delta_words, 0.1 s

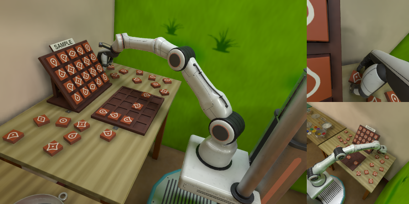R -279 577 1181, -25 96 -13, -51 -2 86, 36, tips 21 27 177, 21 107 178, 9 62 105, -14 57 94, -30 56 84. Base. Camera 602, 8 55 83, 99 -14 0

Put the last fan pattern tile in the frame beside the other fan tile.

R right 1 away 1 cw 1 close 5t500506500i500495500m500500500l500500500
